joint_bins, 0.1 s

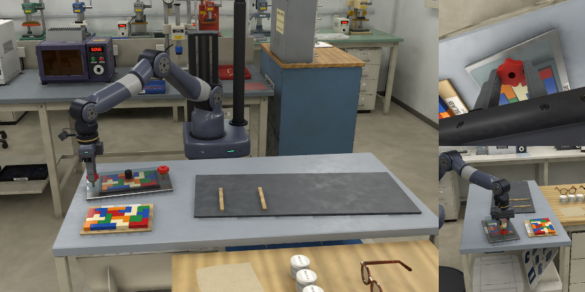R joints 42 63 38 0 79 47, 531 -425 55, 0 1 -100, -100 -1 0, 34. Torso joints 424. Base. Camera 1923 -145 716, -92 10 -38, 11 99 0

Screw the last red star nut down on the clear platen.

128 128 128 128 128 128 106 128 128 128 128
